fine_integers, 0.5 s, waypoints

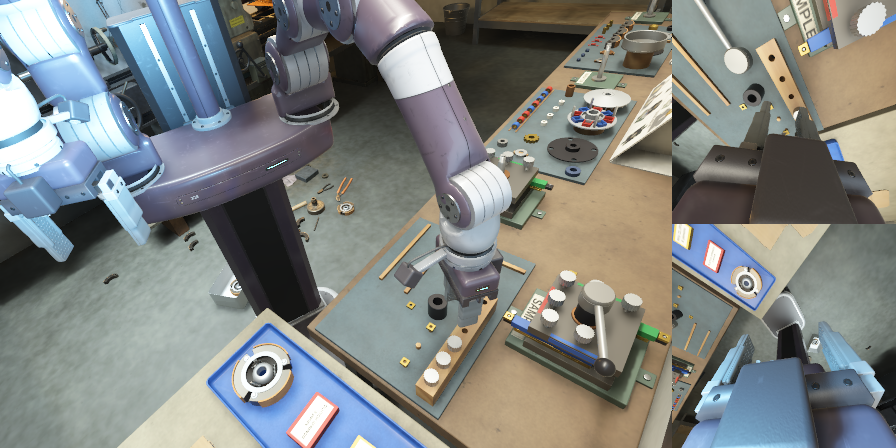R 330 -208 329, 0 0 -100, -34 -94 0, 94. L 534 204 102, -2 1 -100, 96 -27 -2, 38. Base. Camera 790 -48 613, -71 23 -67, 45 88 -16
33017,-20842,32946,30944,-5420,11,9400,53398,20427,10199,-24896,-18827,135,3769,0,0,0

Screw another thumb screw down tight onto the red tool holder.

33002,-20829,32946,30951,-5422,-17,9400,55993,17406,8228,-22413,-21915,104,3769,9,-5,-1
